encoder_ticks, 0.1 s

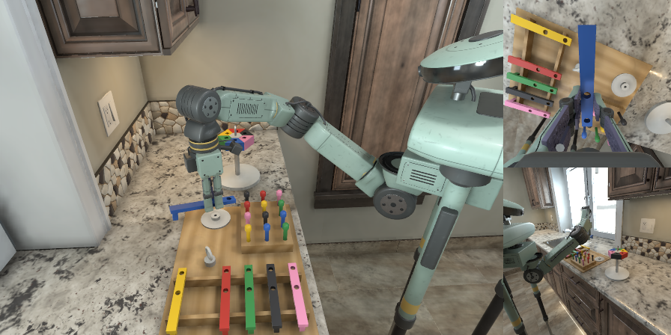R joints -6 122 -79 71 119 -110 28, 580 392 191, -1 -1 -100, 84 -54 0, 19. Torso joints 602. Base. Camera 146 832 654, 49 -70 -52, -82 -57 -2
1983,3436,1151,2858,3403,798,2362,19,602,0,0,2048

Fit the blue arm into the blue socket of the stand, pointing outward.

2036,3429,1192,2874,3407,795,2492,9,602,0,0,2048
